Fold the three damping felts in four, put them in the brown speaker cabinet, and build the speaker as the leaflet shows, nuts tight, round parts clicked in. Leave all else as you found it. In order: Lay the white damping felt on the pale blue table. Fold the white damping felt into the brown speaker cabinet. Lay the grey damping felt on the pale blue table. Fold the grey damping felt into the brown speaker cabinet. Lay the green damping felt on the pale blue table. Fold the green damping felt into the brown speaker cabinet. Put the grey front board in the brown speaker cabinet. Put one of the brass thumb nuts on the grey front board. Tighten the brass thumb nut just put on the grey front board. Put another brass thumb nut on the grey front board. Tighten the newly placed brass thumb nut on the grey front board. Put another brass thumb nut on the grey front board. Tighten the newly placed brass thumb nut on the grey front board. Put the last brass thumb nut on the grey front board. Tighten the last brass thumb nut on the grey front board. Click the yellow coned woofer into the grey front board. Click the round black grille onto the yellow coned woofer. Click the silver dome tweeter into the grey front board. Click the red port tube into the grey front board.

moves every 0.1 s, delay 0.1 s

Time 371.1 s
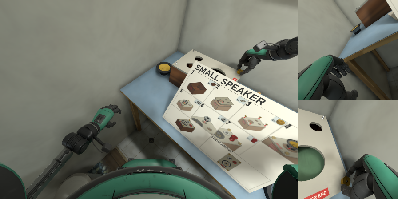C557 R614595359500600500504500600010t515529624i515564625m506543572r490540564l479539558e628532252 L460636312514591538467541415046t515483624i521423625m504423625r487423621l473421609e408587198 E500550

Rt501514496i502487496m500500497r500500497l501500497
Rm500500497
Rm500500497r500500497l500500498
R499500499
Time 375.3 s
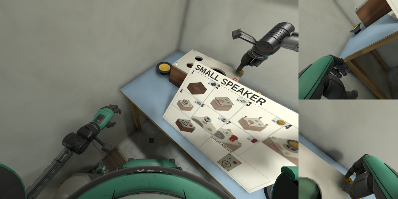C557 R613595360500600500568500574002t517535623i516560625m506545562r490543556l478542551e624531262 L460636312514591538467541415046t515483624i521423625m504423625r487423621l473421609e408587198 E500550

R499500499500512500500t500507498
R499500499500512499500
R500499499500512499500
R500499498500509500500
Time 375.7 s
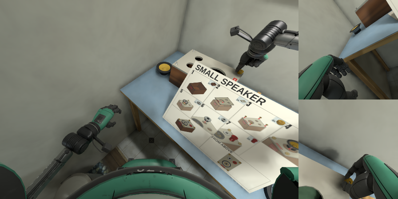C557 R613595361500600500580500560001t516536623i516559624m506545562r490543556l478542551e622530266 L460636312514591538467541415046t515483624i521423625m504423625r487423621l473421609e408587198 E500550

Rt500508497
Rt499505498i501493498
hold
hold
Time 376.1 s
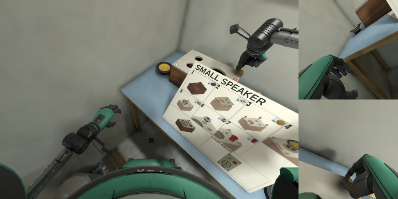C557 R613595361500600500584500554000t518542621i516556624m506545562r490543556l478542551e621530268 L460636312514591538467541415046t515483624i521423625m504423625r487423621l473421609e408587198 E500550

R500501497500509499500i501493498
R501501499500525500500t498503500
R502501500500536500500i501493498
R502500499500539500500t499504499i501493498
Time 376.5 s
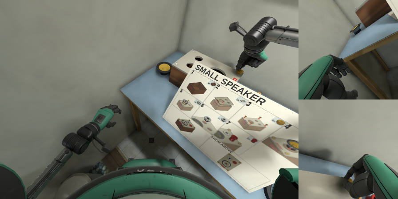C557 R614595362500600501594500534000t517541622i517553623m506545562r490543556l478542551e618530272 L460636312514591538467541415046t515483624i521423625m504423625r487423621l473421609e408587198 E500550

R503500497500537499500t500505499
R503500497500535499500t500504499i500496499
R503500497500533500500t499499502i499503502m500499512r500498510l501498509
R502500497500528500500i499503503
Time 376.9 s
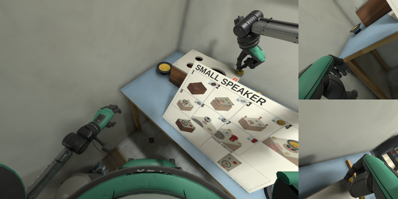C557 R615595362500600501599500483000t516540623i517551623m506544563r490542556l478541551e610532283 L460636312514591538467541415046t515483624i521423625m504423625r487423621l473421609e408587198 E500550

R501501497499522500500t499501501i500501502
R501501498500519500500t499504500i500497500
R501501498500518500500t500504499i500496499
R501500498500518500500t500509497i501491497m500500498r500500498l500500498
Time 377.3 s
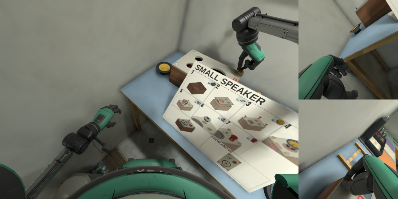C557 R616595362500600500588500453000t515540625i517552626m506544574r490541566l479539560e603534289 L460636312514591538467541415046t515483624i521423625m504423625r487423621l473421609e408587198 E500550

R501500498500518500500t501514495i502487495m500500497r500500497
R501500497500517499500i502487495m500500497l501500497
R500500498500510499500t501511496i502489496m500500497r500500497
Rt501507498i501494498m500500497r500500497l501501498
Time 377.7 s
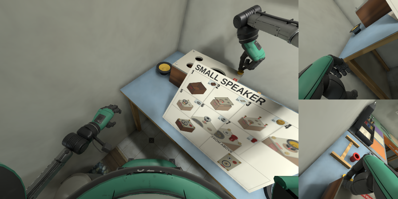C557 R617595361500600500574500433000t515541624i517551625m506544571r490541563l479539557e596536294 L460636312514591538467541415046t515483624i521423625m504423625r487423621l473421609e408587198 E500550

Rt501506498i501495498m500500497l500500498
Rm500500497r500500497l500500498
Rl500500498
Rt500501499i500500499m500500501r500501500l501500500
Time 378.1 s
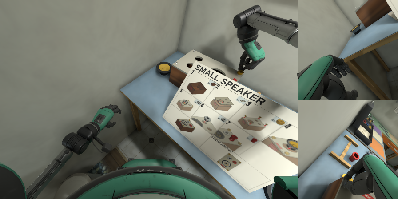C557 R617595362500600500574500432000t515541624i517551625m506544567r490540560l479540554e595536295 L460636312514591538467541415046t515483624i521423625m504423625r487423621l473421609e408587198 E500550

Rt500491500i499510500m500500505r500501503l501499502
Rt500484500i498517500m500500506r500500504l500499505
Ri498516500m500500502r500500502
Rt500491500i499510500m500500502r500500502
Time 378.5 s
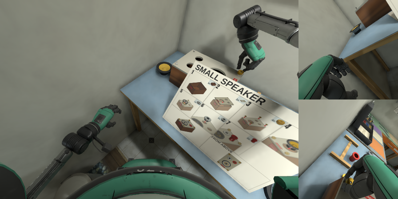C557 R617595362500600500574500432009t515530624i515564625m506544572r490541563l479539557e595536295 L460636312514591538467541415046t515483624i521423625m504423625r487423621l473421609e408587198 E500550

Rm500500502r500500502l500500502
hold
Rr500500502
hold
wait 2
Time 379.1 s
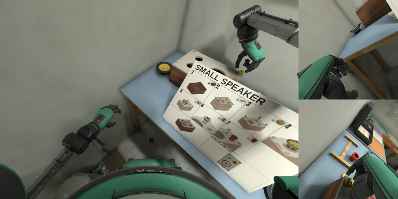C557 R617595362500600500574500432018t515524624i515570625m507544574r490541566l479539560e595536294 L460636312514591538467541415046t515483624i521423625m504423625r487423621l473421609e408587198 E500550

R498500498500496500500
R497500497500489500500
R497500496500484500500
R497500496500482500500
R496500496500481500500
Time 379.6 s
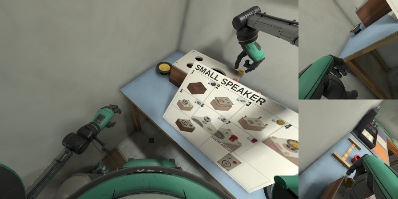C557 R617595361500600500582500443018t515524624i515570625m507544574r490541566l479539560e600536291 L460636312514591538467541415046t515483624i521423625m504423625r487423621l473421609e408587198 E500550

R496500496500480500500
R497500496500477500500
R498500497500475500500
R498500497500473500500
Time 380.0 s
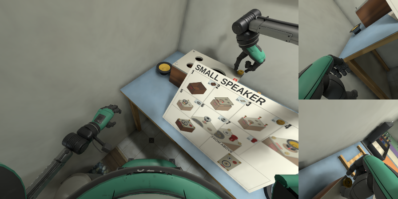C557 R616595360501600500595499469018t515524624i515570625m507544574r490541566l479539560e607534285 L460636312514591538467541415046t515483624i521423625m504423625r487423621l473421609e408587198 E500550

R498500497500471500500
R498501497500469501500
R498501497499469501500
R498500497500468500500
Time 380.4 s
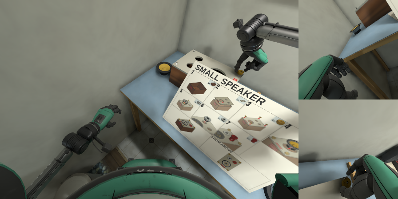C557 R615595359500600500600500510018t515524624i515570625m507544574r490541566l479539560e615534276 L460636312514591538467541415046t515483624i521423625m504423625r487423621l473421609e408587198 E500550

R498500498500468500500
R498500498500468500500
R498501498500468500500
R499500499500467500500
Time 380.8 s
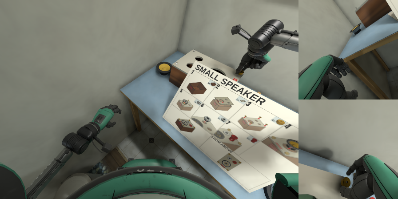C557 R615595359501600500585500553018t515524624i515570625m507544574r490541566l479539560e622534266 L460636312514591538467541415046t515483624i521423625m504423625r487423621l473421609e408587198 E500550

R499500499500467501500
R498500499500468501500
R498501498500468500500
R498501499500468500500
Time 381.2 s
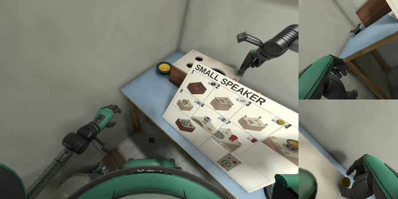C557 R615595359500600500552500585018t515524624i515570625m507544574r490541566l479539560e626535256 L460636312514591538467541415046t515483624i521423625m504423625r487423621l473421609e408587198 E500550

R499500499500470500500
R499500499500472501500
R499500499500473501500
R500500499500474500500
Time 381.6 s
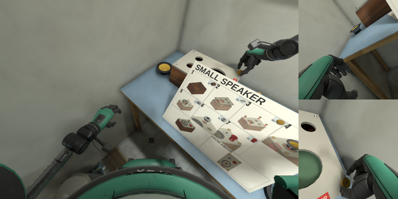C557 R614595359500600500511500599018t515524624i515570625m507544574r490541566l479539560e628535252 L460636312514591538467541415046t515483624i521423625m504423625r487423621l473421609e408587198 E500550

R499500500500474500500
R499501500500473500500
R499501499500473500500
R499500499500472500500
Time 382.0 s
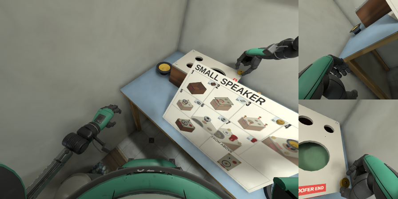C557 R615595359500600500474500597019t516523624i515570625m507544574r490541566l479539560e627535253 L460636312514591538467541415046t515483624i521423625m504423625r487423621l473421609e408587198 E500550

R498500499500470500500
R498500499500469500500t499502500
R497500499500472500500t499502500
R497500499500483500500
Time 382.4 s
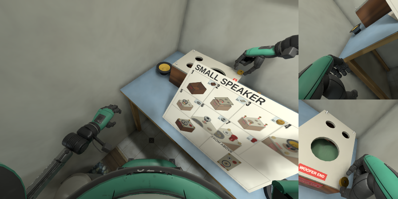C557 R615595359500600501438500578019t515523624i515570625m507544574r490541566l479539560e625537259 L460636312514591538467541415046t515483624i521423625m504423625r487423621l473421609e408587198 E500550

hold
Rt499502500
hold
Rt499502500
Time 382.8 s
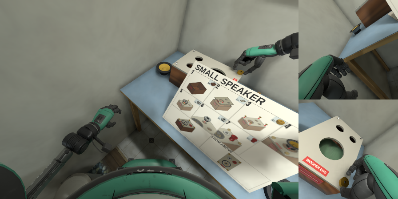C557 R614595359500600501427499568019t515523625i515570625m507544574r490541566l479539560e624537262 L460636312514591538467541415046t515483624i521423625m504423625r487423621l473421609e408587198 E500550

R498500498
hold
Rt500503499
R499500499
hold
R498500499500499500500t501501500i500497500
Ri500496500
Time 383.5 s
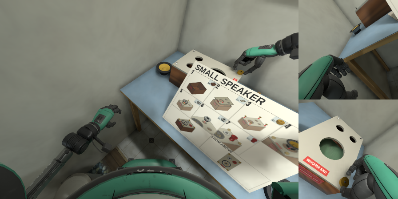C557 R614595359500600501427500568018t514524624i515570625m507544574r490541566l479539560e624537262 L460636312514591538467541415046t515483624i521423625m504423625r487423621l473421609e408587198 E500550

Ri500496500
Rt500501500i500495500
Ri500495500
Ri500495500
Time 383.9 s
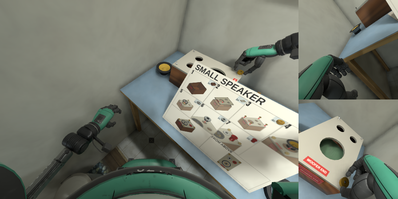C557 R614595359500600501426500568016t515523625i515566625m507544574r490541566l479539560e624537262 L460636312514591538467541415046t515483624i521423625m504423625r487423621l473421609e408587198 E500550

R499500499i500495500
Ri501495500
Ri501495500
Rt501506499i501496499l500500499
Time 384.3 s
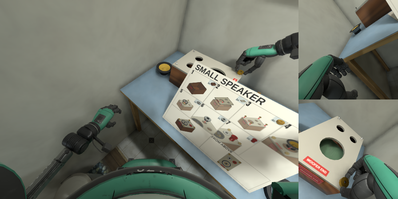C557 R614595359500600501426499568014t515523625i515561626m507544574r490541566l479539560e624537262 L460636312514591538467541415046t515483624i521423625m504423625r487423621l473421609e408587198 E500550

Rt501511498i501492497m500500497r500500498l500501498
Rt501516496i502488495r500500497l501500497
Rm500500497l501501497
Rt501515497i502487496m500500497r500500497
Rm500500497r500500497l501500498
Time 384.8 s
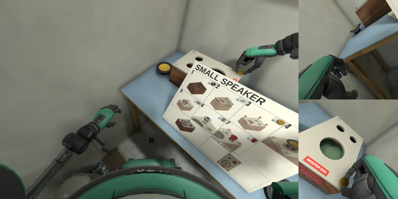C557 R614595359500600501426500568011t515525624i516559625m507544571r490541563l479539557e624538262 L460636312514591538467541415046t515483624i521423625m504423625r487423621l473421609e408587198 E500550

Rm500500497l500500498
Ri502487495m500500497r500500497l500500498
hold
Rm500500497r500501497l500501498
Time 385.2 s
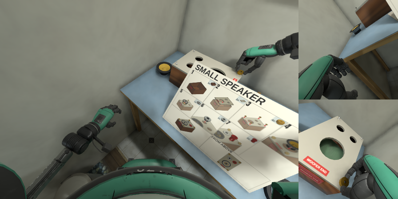C557 R615595359500600501426499568011t515525625i516559626m507544567r490541559l479540554e624538262 L460636312514591538467541415046t515483624i521423625m504423625r487423621l473421609e408587198 E500550

hold
Rm500500497l500501498
Rm500501498r499501499
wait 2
R498500498500504500500
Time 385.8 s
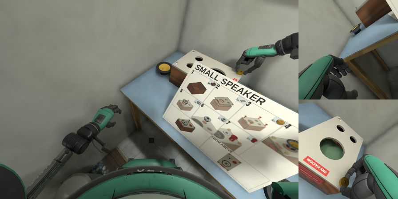C557 R615595359500600501426500568012t515525625i516559625m507545563r490542557l478541551e624538262 L460636312514591538467541415046t515483624i521423625m504423625r487423621l473421609e408587198 E500550

R498500498500516500500
R499500498500527499500
R499500498500533499500
R499500499501532500500t506515497r500501499l500501499
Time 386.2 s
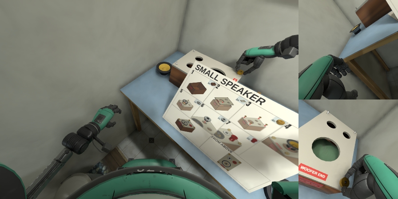C557 R614595359501600500446500584011t511526624i516559625m507545563r490542557l478541551e626537258 L460636312514591538467541415046t515483624i521423625m504423625r487423621l473421609e408587198 E500550

R499500499501528500500
R499500499501525500500t511515497
R499500499500491500500t513515497
hold
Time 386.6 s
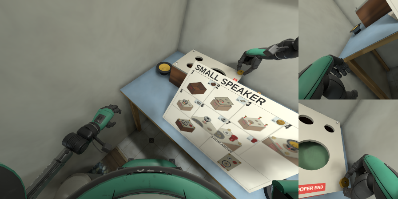C557 R615595359501600501479500598010t508527624i516559625m507545563r490543556l478542551e627536252 L459636312514591538467541415046t515483624i521423625m504423625r487423621l473421609e408587198 E500550

R496500498
hold
hold
R498499498500500500500t505507499i501493498
Rt501500500i500499500
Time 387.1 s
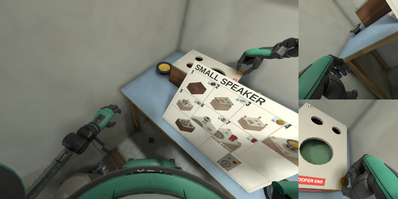C557 R615595359501600501462499593011t512526625i516560625m507545563r490543556l478542551e627536254 L459636312514591538467541415046t515483624i521423625m504423625r487423621l473421609e408587198 E500550

Rt500499500i500501500
Rt500498500i500501500
Rt501498500i500502500
R498500499t501497500i500502500
Rt502496500i500508500m500498503r500499504l500498503
Rt502498500i499507500m500498505l500499503
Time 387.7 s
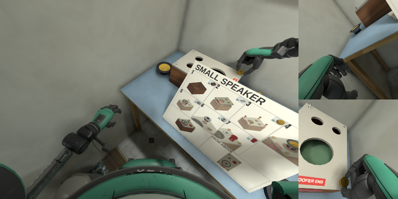C557 R615595359501600501462499593016t512523625i516563626m507545563r490543556l478542551e627536254 L460636312514591538467541415046t515483624i521423625m504423625r487423621l473421609e408587198 E500550

Rt502501500m500499508r500498507l501498506
Rt502503500l501499503
Rm500500503r500501503
Rm499500502r500500502l500500502
